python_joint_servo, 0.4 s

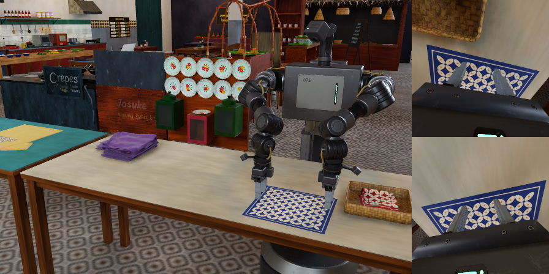R joints 91 1 -120 49 -67 20 54, 650 -124 32, 0 0 -100, -100 3 0, 59. L joints 95 3 -127 56 -61 24 57, 645 140 45, -1 1 -100, 100 -2 -1, 60. Torso joints 715. Base. Camera 2003 256 689, -87 -40 -29, -42 91 0
right.servo_j([1.583, 0.010, -2.102, 0.847, -1.164, 0.350, 0.934])
right.gripper.move(0.059)
left.servo_j([1.661, 0.049, -2.219, 0.984, -1.067, 0.420, 0.988])
left.gripper.move(0.060)
torso.move(0.715)
base.move(0.000, 0.000, 0.000)

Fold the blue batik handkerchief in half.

right.servo_j([1.560, -0.021, -2.123, 0.785, -1.151, 0.368, 0.918])
left.servo_j([1.596, -0.027, -2.272, 0.815, -1.042, 0.476, 0.939])
